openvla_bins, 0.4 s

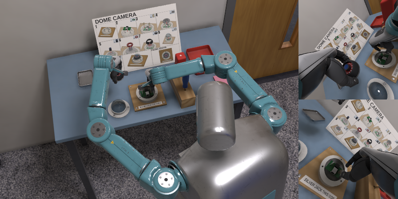R 9 -65 1798, 4 59 81, -23 -78 58, 10, tips 15 29 124, 15 64 126, 6 44 74. L -147 -111 1688, 3 59 81, -11 81 -58, 55, tips 15 -11 124, 24 -82 126, 6 -81 125. Base. Camera 1487, -4 -59 -81

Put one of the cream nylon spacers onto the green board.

134 85 79 129 131 134 28 128 128 128 128 128 128 128 128 128 128 128 128 128 128 128 108 128 128 128 128 128 128 128 128 128 128 128 128
